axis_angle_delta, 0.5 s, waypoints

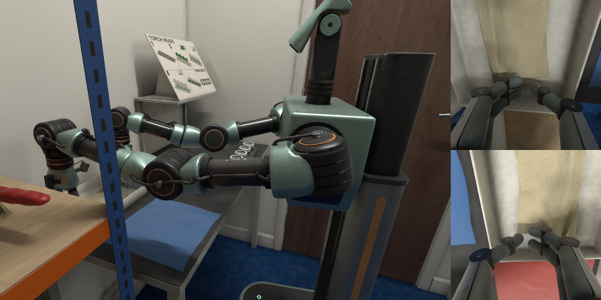R 661 -15 799, 0 6 -100, 99 -16 -1, 6, tips 0 -12 144, 12 12 146, -12 10 146. L 713 186 800, 7 3 -100, -98 18 -6, 10, tips 0 14 145, 12 -14 146, -12 -14 146. Base. Camera 181 681 1216, 16 -93 -34, -98 -18 3

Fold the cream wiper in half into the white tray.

right position: 0.1 0.8 -0.8; rotation: -0.97 0.15 0.17 3.6; gripper: 1.2; thumb: 0.0 -0.3 0.2; index: 0.0 0.2 0.1; middle: 0.0 0.4 0.1
left position: 0.0 1.2 -0.7; rotation: 0.36 0.84 0.41 3.4; gripper: 1.2; thumb: 0.0 0.2 0.1; index: 0.0 0.0 0.1; middle: 0.0 0.0 0.1
base: 0.0 0.0 0.0
